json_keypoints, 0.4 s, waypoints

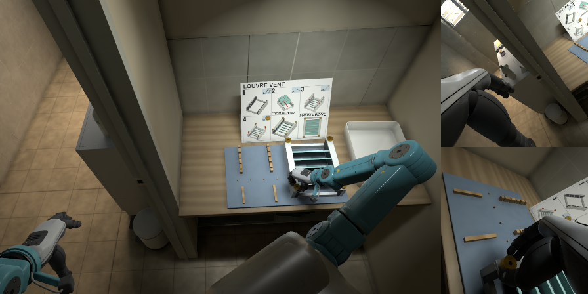R 283 -491 98, 0 1 -100, 99 -11 0, 25, tips 15 27 124, 21 66 125, 4 67 125. L 434 218 600, 0 0 -100, -82 57 0, 96, tips 15 12 123, 21 -106 124, 4 -106 125. Base. Camera 73 108 1216, 43 -38 -82, -71 -70 -4
{"right": {"points": [282.6, -492.5, 218.3, 261.0, -488.8, 98.2, 305.3, -493.5, 98.4], "thumb": [15.1, 27.2, 124.0], "index": [21.0, 66.3, 125.2], "middle": [4.4, 67.1, 125.2]}, "left": {"points": [434.0, 218.3, 719.6, 386.3, 251.1, 599.6, 481.3, 184.5, 599.7], "thumb": [15.2, 12.0, 123.1], "index": [21.2, -105.7, 124.2], "middle": [4.1, -106.2, 125.3]}, "base": [0.0, 0.0, 0.000]}

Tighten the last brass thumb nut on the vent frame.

{"right": {"points": [283.3, -493.4, 217.5, 277.5, -483.0, 97.4, 291.1, -504.1, 97.5], "thumb": [15.6, 36.6, 121.8], "index": [21.0, 60.0, 123.3], "middle": [4.0, 64.1, 123.9]}, "left": {"points": [434.6, 217.8, 719.5, 386.8, 250.5, 599.4, 481.7, 183.9, 599.5]}}
